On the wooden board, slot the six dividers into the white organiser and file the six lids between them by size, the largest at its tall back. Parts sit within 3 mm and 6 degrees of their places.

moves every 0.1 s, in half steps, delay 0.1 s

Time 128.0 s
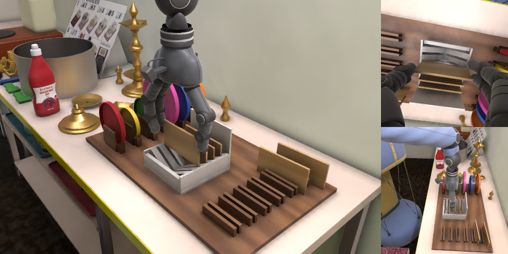C528 R494590413500600500429500570105t500432677i515553678m485566678e485456315

R499524501e506514508
R497522503
R497520500
R499514501t500506501m500490501
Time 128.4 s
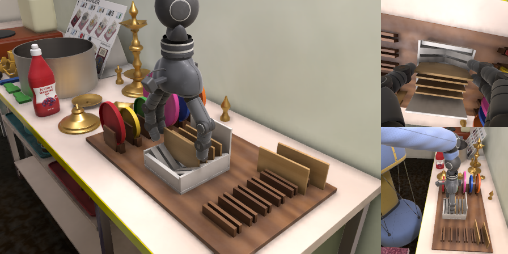C528 R494595413500600500429500570105t500432677i515553678m485566678e486459317

R499508501t500502500m500497500
R497504500t500499500i500501500m500501500
R497502500t500498500i500503500m500502500
Rt500497500i500504500m500503500
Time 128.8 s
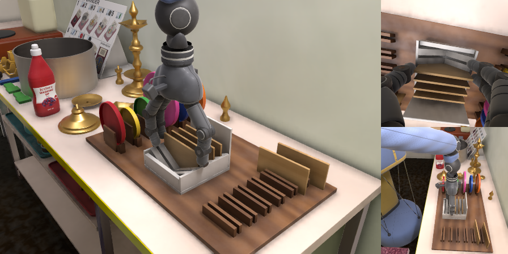C528 R494598413500600500429500570106t500431677i515553678m485567678e487461317

Rt500496500i500505500m500504500
Rt500490500i500519500m500511500
Rt500494500i500518500m500507500
R499492501m500502500
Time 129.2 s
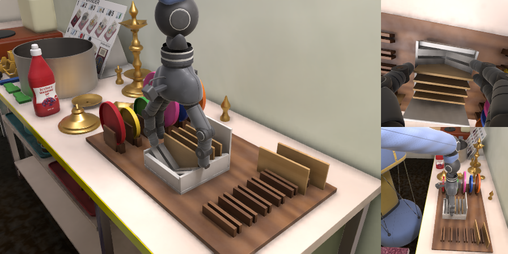C528 R494598413500600500429500570119t500426677i515562679m485573678e487461317

R499482501t500501500
R503468500
R518452498
R542442493500498500500
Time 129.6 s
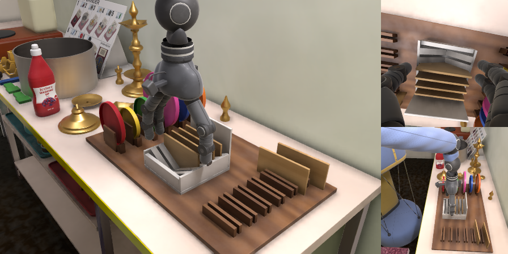C528 R494595412500600500429500570129t500423677i515574678m485575678e486459316

R566442488e487470488
R586450484500496500500e488474495
R596460482499496499500e493484499
R600470481499496499500e499494504
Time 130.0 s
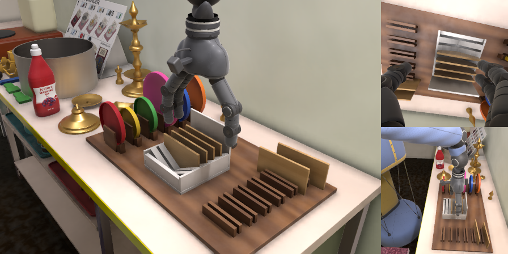C528 R508583410500600501427499569129t500423677i515575678m485575678e483452313

R600480481499496499500e502502510
R600492481499494499500e506510517
R600506481e509518522
R590522482500496497500e515528525
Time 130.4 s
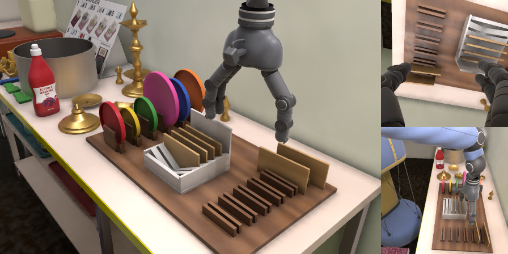C528 R530579405499600500425499566129t500423677i515575678m485575678e483452315

R565544489e518540522
R539550493e516540518
R517540497
R503524500
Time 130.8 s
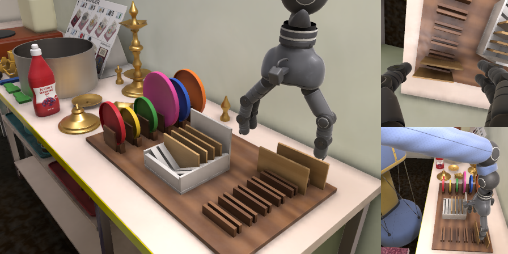C528 R545587402499600500424499564129t500423677i515575678m485575678e486458319

hold
R496500502500500500500
hold
hold
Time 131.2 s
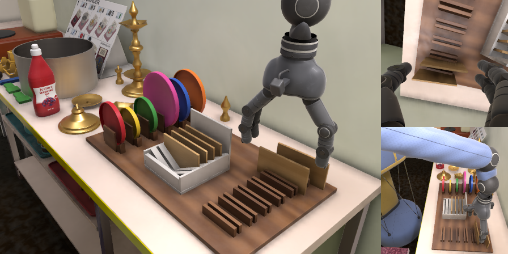C528 R546591402500600500424500564129t500423677i515575678m485575678e487460320

hold
R497508503
R497518503t500501500m500499500
R499530501t500504501i500498501m500496501
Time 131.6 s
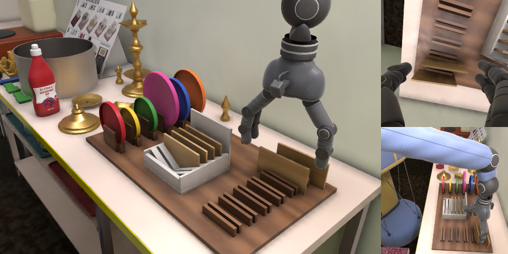C528 R546592402500600500424500564129t500423677i515575678m485575678e487461320

R499534501t500504500i500497500m500496500
R499530501t500511500i500489500m500488500
R497518500m500488500
R497506500t500508500i500490500m500495500
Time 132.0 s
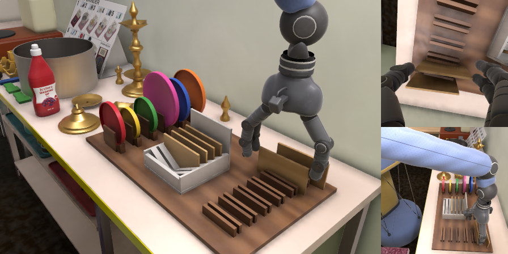C528 R546599402500600500424500565114t500431677i515568678m485567678e489465321

Rt500496500i500502500m500499501
Rt500499501i500502500m500496501
Rt500503501i500499500m500492501
Rt500506501
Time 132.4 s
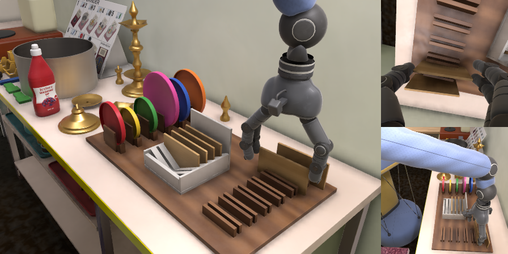C528 R546600402500600500424500564114t500430677i515565679m485566678e489466320

R499486501t500509500i500494500m500490500
R496472502i500495500
R494450500t500508500i500496500m500489500e491472498
R486432498i500497500e487460493
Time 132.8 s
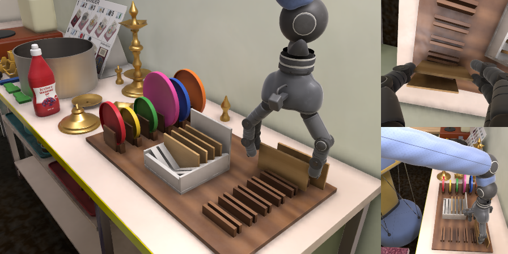C528 R546596402500600500424500564108t500432677i515559678m485566678e488465320

R463420493e481452477
R439424487e477454460
R419438485500502500500e477460451
R405454485e480470451
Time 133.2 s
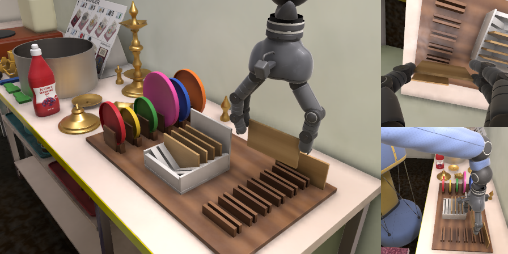C528 R537581400501600500424500565107t500432677i515557678m485566678e484454314

R398472490499502501500e484480455
R395482496499504501500e487488464
R393494504499504501500e492496476
R393502513500504503500e497500489
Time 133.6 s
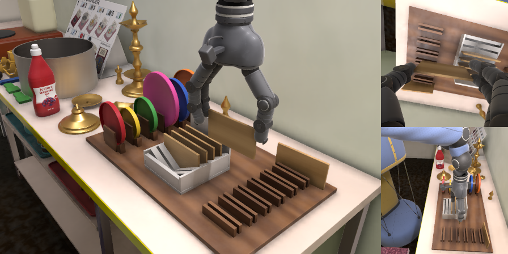C528 R515576398501600500425501567107t500432677i515557678m485566678e480447304

R398514525500504503500e506508505
R405524538500506503500e514516524
R427534547
R452536546
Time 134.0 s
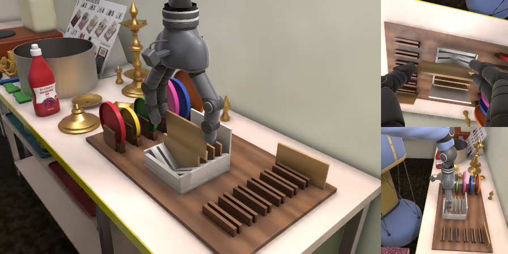C528 R494580404501600500428501569107t500432677i515557678m485566678e480448305

R474534534
R489524517500502500500
R496510507
hold
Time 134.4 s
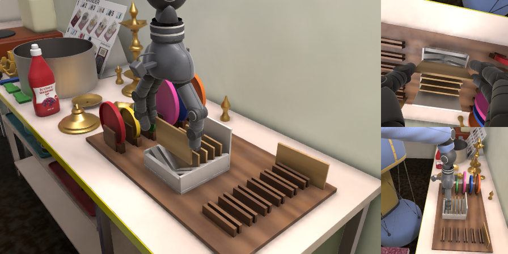C528 R490587409500600500429501570107t500432677i515557678m485566678e483452312

hold
R497498500
hold
hold
R500500503499498501500
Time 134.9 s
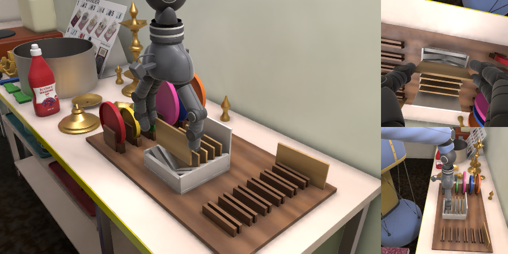C528 R490587409500600500429500570107t500432677i515557678m485566678e483453312

R500504503497498503500
R500506503
R499506501
R497504500
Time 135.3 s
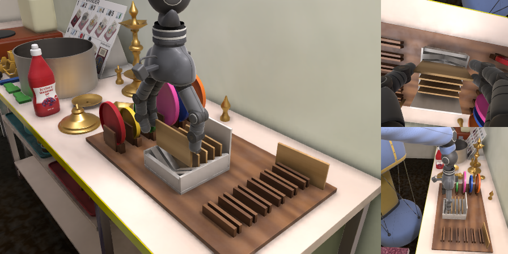C528 R490588410499600499428500569107t500432677i515557678m485566678e484454314

R497504500
R499506501
R499508501
R497514503
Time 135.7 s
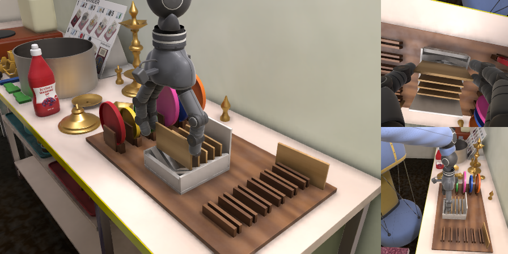C528 R490590409499600499428500569107t500432677i515557678m485566678e484455314

R497520503e504512504
R497524500
R497522500
R499518501
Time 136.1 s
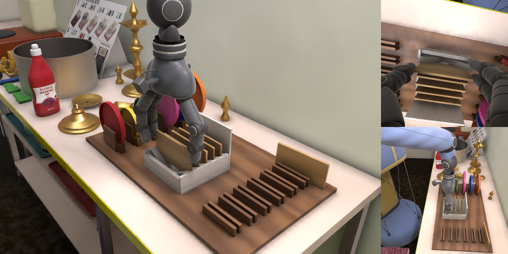C528 R490595409499600499428500569107t500432677i515557678m485566678e485457315

R499512501t500506500m500491500
R497508503t500502500m500497500
R497506503t500499500i500501500m500501500
Rt500498500i500503500m500502500
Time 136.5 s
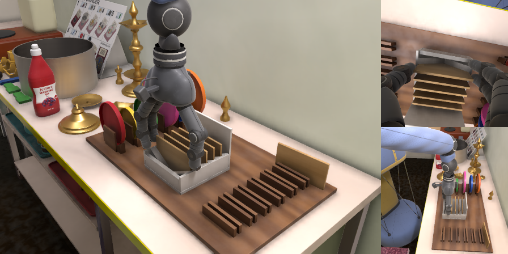C528 R490598410499600499428500569108t500431676i515557678m485567677e486460316

Rt500497500i500504500m500503500
Rt500496500i500505500m500504500
Rt500491500i500515500m500509500
Rt500494500m500506501
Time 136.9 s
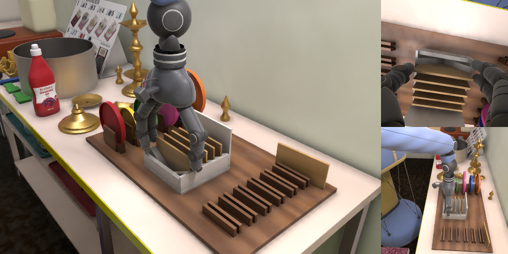C528 R490598410499600499428500569116t500427677i515562679m485571678e486460316

R497494500t500497500m500503500
R497484500i500504499
R507468501t500501500
R524450500e490472490
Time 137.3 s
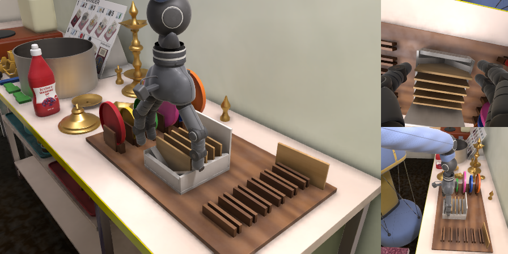C528 R490596409499600499428500569129t500423677i515575678m485575678e486459315

R547442500e487468491
R571446497500498500500e488474492
R589456495e493484499
R599464496500496500500e497490506
